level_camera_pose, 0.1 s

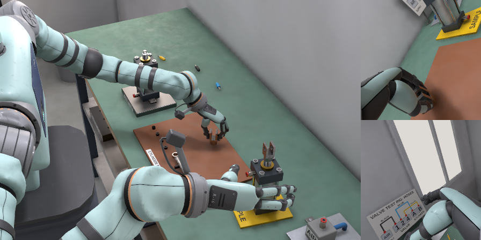R 114 576 565, 56 39 73, 80 -4 -59, 81, tips 13 -10 103, 18 89 104, 3 90 105. L 78 1015 1191, 0 100 -1, -99 0 14, 19, tips 13 -22 104, 17 -53 105, 3 -54 105. Base. Camera 1066, -2 62 78, 100 3 0
R528644391556539573580496441081t500500500i500500500m500500500 L520754548500600499401500514019t500500500i500500500m500500500 B500500500

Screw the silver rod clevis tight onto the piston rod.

L520745548500600500401500514004t502483495i500512496m500505498
